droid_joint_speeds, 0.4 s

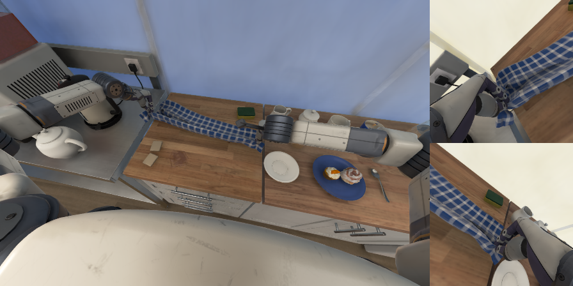R joints 77 39 -95 121 -142 85 -87, 502 -109 93, 0 0 -100, 99 -11 0, 0, tips 14 39 125, 23 49 125, 5 51 125, -10 43 56, -22 42 51. L joints 69 70 -80 88 76 -44 12, 599 429 92, -1 0 -100, -99 16 1, 0, tips 14 -40 125, 25 -48 125, 6 -51 125, -10 -43 56, -22 -42 51. Torso joints 761. Base. Camera 120 13 591, 56 10 -83, 17 -98 0

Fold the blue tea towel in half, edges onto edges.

[0.11, 0.01, 0.07, 0.02, 0.09, 0.04, -0.07, 1.00, 0.000, 0.000, 0.000, 0.000, 0.000, 0.000, 0.000, 0.000, 0.000, 0.000, 0.000, 0.000, 0.000, 0.000, 0.000, 0.08, 0.01, 0.07, 0.02, 0.02, -0.08, 0.00, 0.99, 0.000, 0.000, 0.000, 0.000, 0.000, 0.000, 0.000, 0.000, 0.000, 0.000, 0.000, 0.000, 0.000, 0.000, 0.000, 0.000, 0.000, 0.000, 0.000]
